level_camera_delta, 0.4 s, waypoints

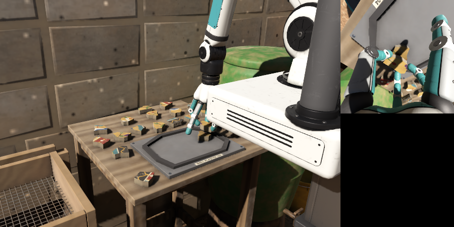R 135 423 959, -1 100 0, -50 0 87, 50, tips 0 -32 146, 102 -33 138, 20 28 146, -19 27 146, -102 -33 138. Base. Camera 488, 0 37 93, 100 -1 0

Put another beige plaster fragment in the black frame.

R513503511501514499497t500501500i505498496m499499500r501498499l495498496 B500500500
